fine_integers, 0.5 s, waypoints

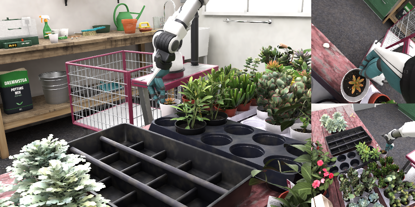R 487 -433 88, 38 0 -92, -92 -3 -38, 0, tips 15 41 124, 23 54 125, 5 53 124, -10 41 58. Camera 1301 -1452 492, -61 73 -30, 78 63 -4
48662,-43274,8809,-20419,19768,-4025,0,1503,4138,12373,2265,5350,12493,511,5319,12446,-1022,4129,5803

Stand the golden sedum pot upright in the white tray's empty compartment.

48171,-44217,16738,-22265,17220,-3606,0,1742,6298,11474,2159,4288,12064,503,4293,11908,-1023,4247,5601
